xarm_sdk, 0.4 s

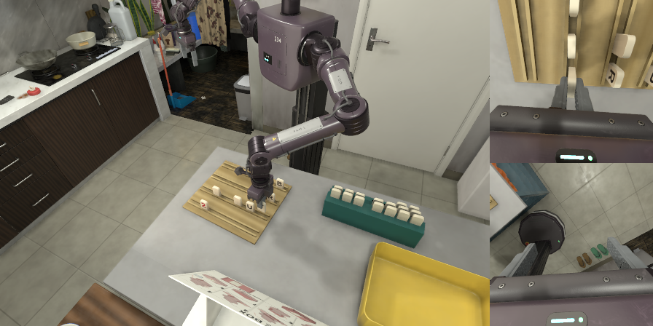R 354 -370 390, 0 0 -100, 0 -100 0, 110. L 453 341 83, 0 0 -100, -92 -40 0, 11. Base. Camera 826 894 943, -36 -63 -69, -83 55 -6
right.set_servo_cartesian([354.0, -370.3, 389.5, -179.9, 0.1, 0.0])
right.set_gripper_position(850)
left.set_servo_cartesian([452.7, 340.8, 83.3, 179.9, 0.0, -66.6])
left.set_gripper_position(84)
base.move(0.0, 0.0, 0.0)

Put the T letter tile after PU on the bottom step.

right.set_servo_cartesian([353.9, -370.3, 389.5, -180.0, 0.1, 0.0])
left.set_servo_cartesian([368.9, 357.1, 121.9, 180.0, 0.0, -47.9])
left.set_gripper_position(0)
base.move(0.0, -0.1, 0.0)
